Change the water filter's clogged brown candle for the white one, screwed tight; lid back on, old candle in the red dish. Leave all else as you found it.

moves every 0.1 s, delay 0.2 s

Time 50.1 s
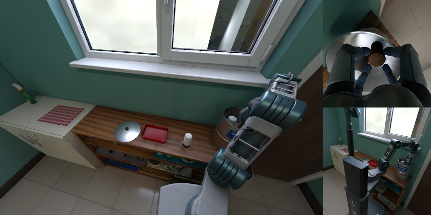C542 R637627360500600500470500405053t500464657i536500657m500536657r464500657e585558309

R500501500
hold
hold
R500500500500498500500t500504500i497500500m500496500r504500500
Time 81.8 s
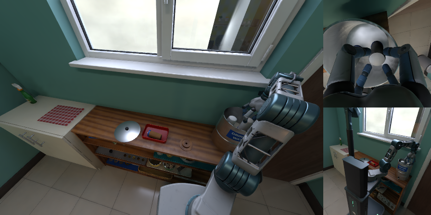C542 R637626360500600499541500409051t500465657i535500657m500535657r465500657e590557305

R500500500500447500500
R500500500500447500500
R500500500500447500500
R500500500500447500500
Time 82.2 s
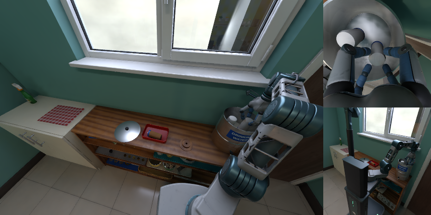C542 R637626360500600500597500476052t500465657i536500657m500535657r464500657e593558302

R500500500500447500500
R500500500500447500500
R500500500500447500500
R500500500500447500500e507503495
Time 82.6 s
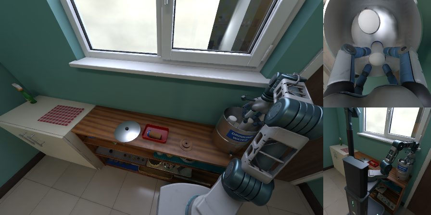C542 R637626360500600500590500544052t500465657i536500657m500535657r464500657e595558301

R500500500500447500500
R500500500500447500500
R499500500500447499500
R500500500500447499500
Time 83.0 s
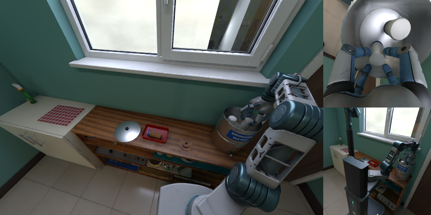C542 R637626360500600500531500595052t500465657i536500657m500535657r464500657e597559300

R500501500500447500500
R500501500500447500500
R500501500500447500500
R500501500500447500500
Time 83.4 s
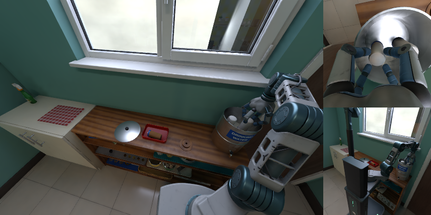C542 R637627360500600500445500583052t500465657i536500657m500535657r464500657e599560298

R500502500500449500500
R500504500500461499500
R500505500500475499500t500503500i496500500m500496500r504500500
R500504500500489500500
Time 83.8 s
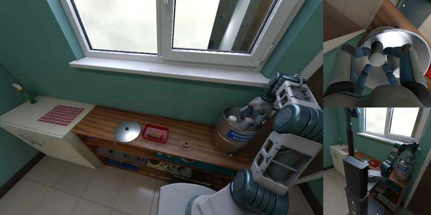C542 R637627360500600500402500522052t500465657i536500657m500535657r464500657e600561298

R500502500500500500500i496500500r504500500
R500500500500505500500t500503500i501500500m500496500r504500500
R499500500500510500500t500503501i501500500m500501500r499500500
R500500500500527500500t500503499i493500498m500494498r506500498e502501499
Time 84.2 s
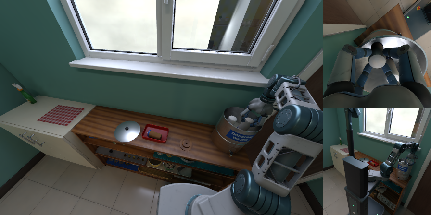C542 R637629360500600500400500508046t500467657i533500657m500533657r467500657e600561298

R500500500500545500500t500511495i479500492m500481492r520500492
R500501500500553500500t500519490i468500484m500468484r531500484
R500500500500555500500t500521490i467500483m500467483r533500483
R500500500500555500500t500520491
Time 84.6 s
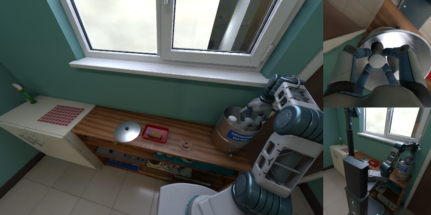C542 R637629360500600500416500554043t500469656i532500657m500531657r469500657e600561298

R500500500500555500500
R500500500500555500500
R500500500500555500500
R500500500500555500500
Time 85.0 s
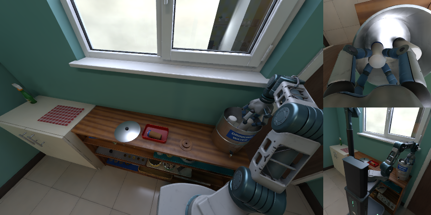C542 R637629360500600500473500596042t500470656i531500657m500530657r470500657e599560299

R500500500500555500500
R500500500500555500500
R500500500500555500500
R500500500500555500500
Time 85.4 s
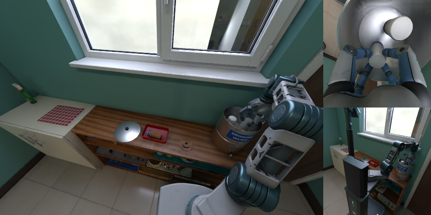C542 R637629360500600500553500585042t500470656i531500657m500530657r470500657e596559300

R500500500500555500500e498499501
R500500500500555500500
R500500500501555500500
R500500500501556500500
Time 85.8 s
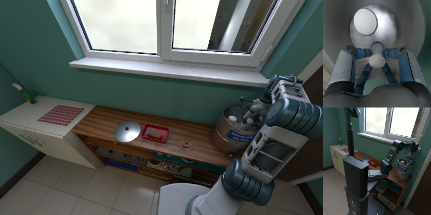C542 R637629360500600499598500519042t500470656i531500657m500530657r470500657e595558301

R500500500500555500500
R500500500500555500500
R500500500500555500500
R500500500500555500500
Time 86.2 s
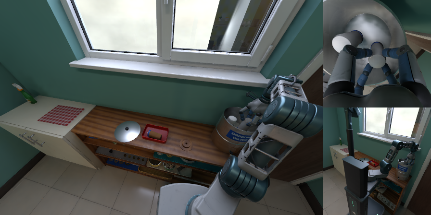C542 R637629360500600500580500440042t500470656i531500657m500530657r470500657e592558303

R500500500500555500500
R500500500500555500500
R500500500500552500500e497500502
R500500500500535500500
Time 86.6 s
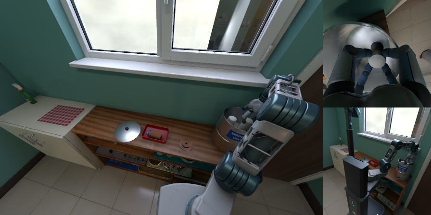C542 R637629360500600500510500400042t500470656i531500657m500530657r470500657e590557306

R500500500500515500500t500515494i475500489m500475489r525500489
R500500500500505500500t500505498i491500497m500491497r509500497
Rt500499500i501500500m500501500r499500500
Rt500498500i502500500m500502500r498500500
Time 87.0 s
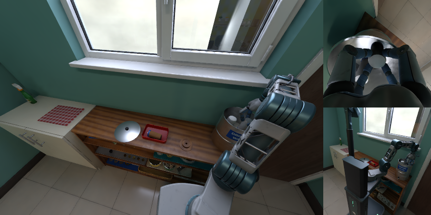C542 R637629360499600500458499409042t500470656i531500657m500531657r470500657e589558307

Ri502500500
hold
hold
R501496500500492500500
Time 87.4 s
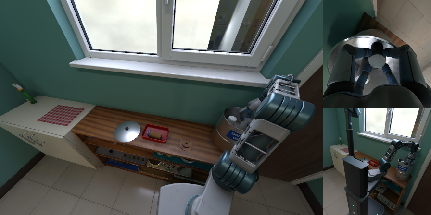C542 R637629360500600500457499410047t500467656i533500657m500533657r467500657e589557307

R501493500500482500500
R500495500501467500500
R499498500500453500500
R500500499500448500500t500499500i501500500m500502500r498500500
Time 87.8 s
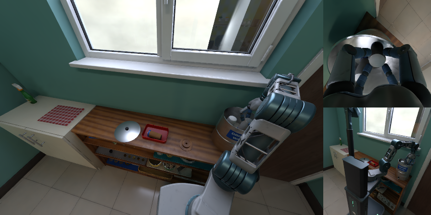C542 R637628360500600500475500403047t500467656i534500657m500533657r467500657e589557306

R500500500500447500500t500498501
R500500500500447500500i502500500r497500500
R500500500500447500500t500498501m500502500
R500500500500447500500e509502494
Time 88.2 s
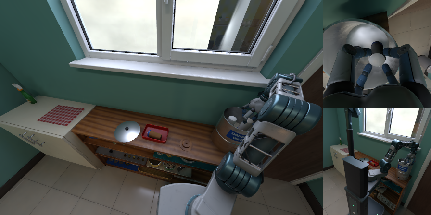C542 R637628360500600500541500409049t500466656i535500657m500534657r466500657e590557305

R500500500500447500500
R501500499500447500500
R500500500500447500500
R500500500500447500500
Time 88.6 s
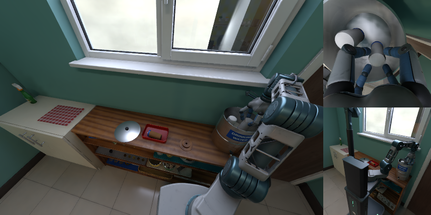C542 R637627360500600500597500476052t500465657i536500657m500536657r464500657e594558302

R500500500500447500500
R500500500500447500500
R500500500500447500500
R500500500500447500500
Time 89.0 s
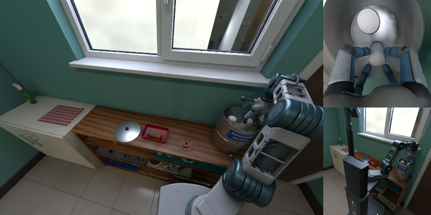C542 R637627360500600500590500544052t500465657i536500657m500536657r464500657e595558301

R500500500500447500500e507503496
R500500500500447500500
R500500500500447500500
R499500500500447499500
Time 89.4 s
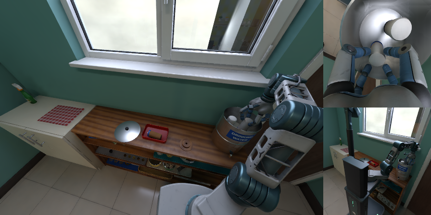C542 R637627360500600500521500598052t500465657i536500657m500536657r464500657e598559299

R499501500500447499500
R500501500500447500500
R500501500500447500500
R500501500500447500500
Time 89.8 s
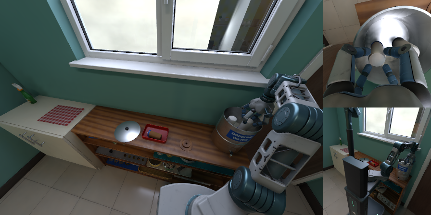C542 R637628360500600500445500583052t500465657i536500657m500536657r464500657e599560298

R500501500500449499500
R500502500500461499500
R500503500500475500500t500504500i496500500m500496500r504500500
R500503500t500504500
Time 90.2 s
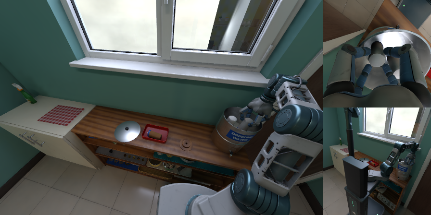C542 R637628360500600500404500529052t500465657i536500657m500536657r464500657e600561298

R501502500500500500500t500504500
R500501500500505500500t500498500i496500500m500500501r500500501
R500501500500510500500t500507497i489500496m500489496r511500496
R500501500500527500500t500516494i476500490m500476490r524500490e501501499
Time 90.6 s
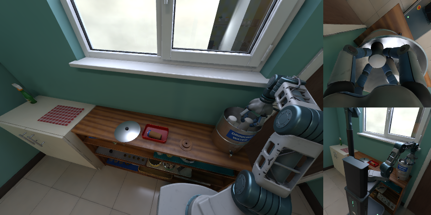C542 R637629360500600500400500509047t500468657i533500657m500534657r467500657e600561298

R500500500500545500500t500523490i467500483m500467483r533500483
R500500500500553501500r531500484
R500500500500555501500
R500500500500555500500
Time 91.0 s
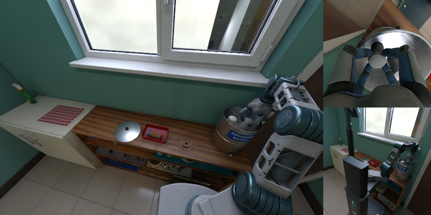C542 R637629360500600500416500554042t500470656i531500657m500531657r470500656e600561298

R500500500500555500500
R500500500500555500500
R500500500500555500500
R500500500500555500500
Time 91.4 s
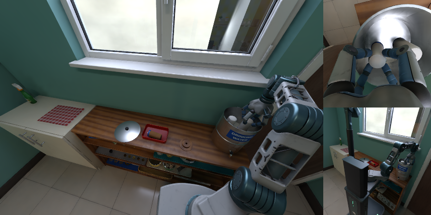C542 R637629360500600500483500599042t500470656i531500657m500531657r470500656e598559299

R500500501500555500500e498499501
R500500501500556500500
R500500500501555500500
R500500500501555500500
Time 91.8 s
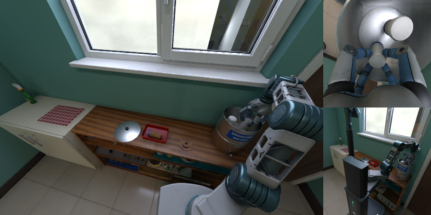C542 R637630360500600499561500579042t500470656i531500657m500531657r470500656e597559300

R500500500500555500500
R501500500500555500500
R501500500500555500500
R501500500500555500500
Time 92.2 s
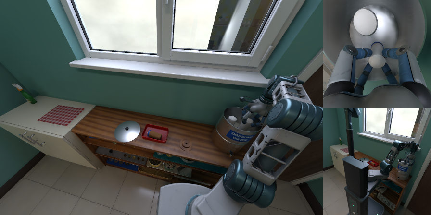C542 R637630360500600500598500518042t500470656i531500657m500531657r470500656e595558301

R501500500500555500500
R500500500500555500500e496500502
R500500500500555500500
R501500500500555500500
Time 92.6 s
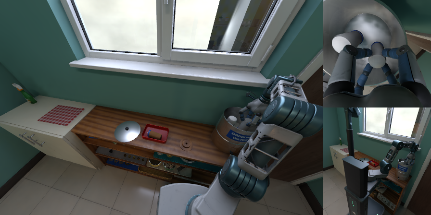C542 R637630360500600500573500432042t500470656i531500657m500531657r470500656e592558303

R500500500500556500500
R500500500500555500500
R500500500500551500500
R500500499500535500500
